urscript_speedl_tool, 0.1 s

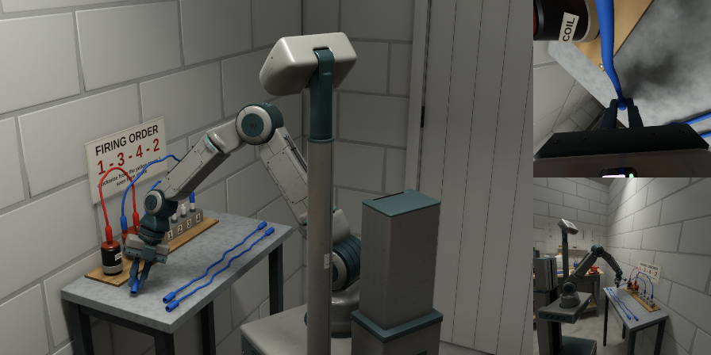R -362 815 1493, -33 92 -23, 89 38 25, 17. Base. Camera 850, -1 33 94, 100 2 0

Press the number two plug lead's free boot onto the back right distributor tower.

speedl(in_tool([0.071, -0.031, -0.161, 0.05, 0.16, -0.76]), a=5)
rq_move(255)
set_base([0.000, 0.000, 0.00])
